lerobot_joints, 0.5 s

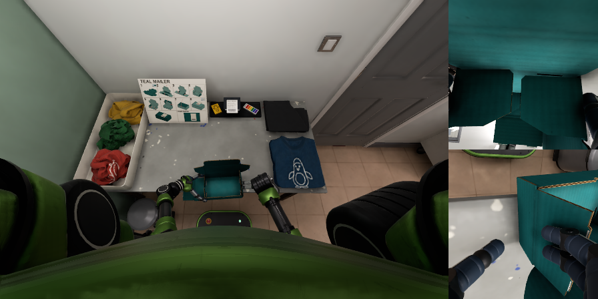R joints -20 -28 108 -22 -75 -67, 309 -136 105, 18 38 -91, -14 92 36, 40, tips 0 -29 146, 12 27 147, -12 28 147. L joints 25 -14 65 81 -58 123, 318 114 32, 1 -82 -57, 100 1 0, 126, tips 0 72 147, 12 -80 144, -12 -81 143. Torso joints 838. Base. Head 0 65. Camera 92 0 1022, 43 0 -90, 0 -100 0
{"right_j1.pos": -19.9, "right_j2.pos": -27.5, "right_j3.pos": 107.6, "right_j4.pos": -21.8, "right_j5.pos": -74.6, "right_j6.pos": -66.7, "right_grip.pos": 31, "right_thumb_x.pos": 0.0, "right_thumb_y.pos": -29.1, "right_thumb_z.pos": 145.7, "right_index_x.pos": 11.5, "right_index_y.pos": 27.5, "right_index_z.pos": 147.1, "right_middle_x.pos": -11.5, "right_middle_y.pos": 27.7, "right_middle_z.pos": 146.6, "left_j1.pos": 24.6, "left_j2.pos": -14.4, "left_j3.pos": 64.6, "left_j4.pos": 81.4, "left_j5.pos": -57.8, "left_j6.pos": 123.5, "left_grip.pos": 100, "left_thumb_x.pos": 0.0, "left_thumb_y.pos": 71.9, "left_thumb_z.pos": 146.5, "left_index_x.pos": 11.5, "left_index_y.pos": -79.8, "left_index_z.pos": 144.4, "left_middle_x.pos": -11.5, "left_middle_y.pos": -81.3, "left_middle_z.pos": 142.9, "t1.pos": 837.9, "forward.pos": 0.0, "left.pos": 0.0, "turn_left.pos": 0.0, "pan.pos": 0.1, "tilt.pos": 64.8}

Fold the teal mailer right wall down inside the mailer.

{"right_j1.pos": -36.4, "right_j2.pos": -21.9, "right_j3.pos": 98.0, "right_j4.pos": -24.0, "right_j5.pos": -78.2, "right_j6.pos": -49.7, "right_grip.pos": 32, "right_thumb_x.pos": 0.0, "right_thumb_y.pos": -29.9, "right_thumb_z.pos": 145.8, "right_index_x.pos": 11.5, "right_index_y.pos": 30.2, "right_index_z.pos": 146.7, "right_middle_x.pos": -11.5, "right_middle_y.pos": 27.7, "right_middle_z.pos": 146.7, "left_j1.pos": 24.5, "left_j2.pos": -14.3, "left_j3.pos": 64.6, "left_j4.pos": 81.4, "left_j5.pos": -57.7, "left_j6.pos": 123.6, "left_grip.pos": 96, "left_thumb_x.pos": 0.0, "left_thumb_y.pos": 69.2, "left_thumb_z.pos": 147.9, "left_index_x.pos": 11.5, "left_index_y.pos": -80.2, "left_index_z.pos": 144.2, "left_middle_x.pos": -11.5, "left_middle_y.pos": -77.1, "left_middle_z.pos": 145.1, "t1.pos": 837.8, "forward.pos": -0.1, "left.pos": 0.0, "turn_left.pos": 0.0, "pan.pos": 0.1, "tilt.pos": 64.6}
